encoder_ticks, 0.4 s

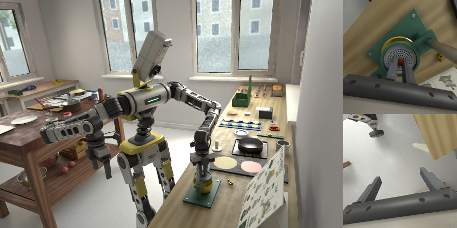R joints 125 107 -110 126 -90 107 -70, 262 -434 270, 0 0 -100, 100 0 0, 95. L joints 72 10 -89 79 73 -84 38, 453 -5 107, 1 0 -100, 52 86 1, 13. Torso joints 467. Base. Camera 1072 -795 807, -67 65 -35, 71 70 -6
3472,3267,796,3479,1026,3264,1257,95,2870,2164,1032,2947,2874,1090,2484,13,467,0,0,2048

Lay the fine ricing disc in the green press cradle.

3472,3267,796,3479,1026,3263,1257,95,2869,2165,1032,2948,2874,1090,2485,28,467,0,0,2048
